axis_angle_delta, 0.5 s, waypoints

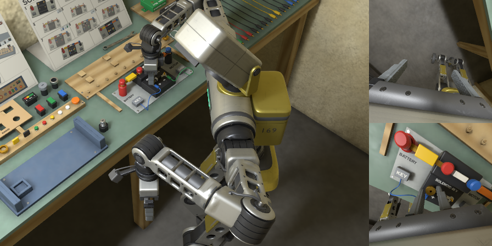R 285 -322 931, 0 0 -100, -4 -100 0, 29. L 293 312 1115, 0 0 -100, 0 -100 0, 110. Base. Camera 278 1031 2279, -6 -64 -76, -100 5 4

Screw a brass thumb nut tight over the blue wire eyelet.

right position: -0.1 0.0 0.1; rotation: 0.00 0.00 1.00 64.6
left position: -0.1 0.1 0.0
base: 0.0 0.0 0.0
